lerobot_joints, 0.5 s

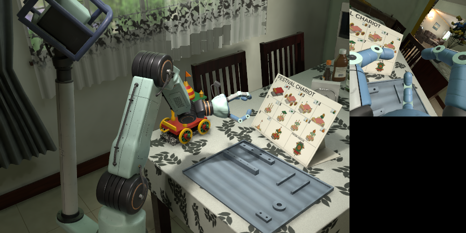R joints -15 18 116 -121 75 -121, 580 -55 324, 75 -66 4, -66 -75 0, 54, tips 0 -35 136, 30 18 136, -30 18 136. Torso joints 191. Base. Camera -545 -720 961, 64 61 -47, 66 -75 -6
{"j1.pos": -14.9, "j2.pos": 18.3, "j3.pos": 116.3, "j4.pos": -121.5, "j5.pos": 74.7, "j6.pos": -121.3, "grip.pos": 38, "thumb_x.pos": 0.0, "thumb_y.pos": -34.7, "thumb_z.pos": 136.0, "index_x.pos": 30.0, "index_y.pos": 17.6, "index_z.pos": 136.4, "middle_x.pos": -29.9, "middle_y.pos": 17.7, "middle_z.pos": 135.7, "t1.pos": 190.9, "forward.pos": 0.0, "left.pos": 0.0, "turn_left.pos": 0.0}

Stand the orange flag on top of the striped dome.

{"j1.pos": -14.0, "j2.pos": 18.3, "j3.pos": 116.3, "j4.pos": -121.6, "j5.pos": 74.5, "j6.pos": -121.2, "grip.pos": 38, "thumb_x.pos": 0.0, "thumb_y.pos": -34.7, "thumb_z.pos": 136.5, "index_x.pos": 30.2, "index_y.pos": 17.4, "index_z.pos": 136.6, "middle_x.pos": -30.0, "middle_y.pos": 17.9, "middle_z.pos": 135.7, "t1.pos": 190.9, "forward.pos": 0.1, "left.pos": 0.0, "turn_left.pos": 0.0}
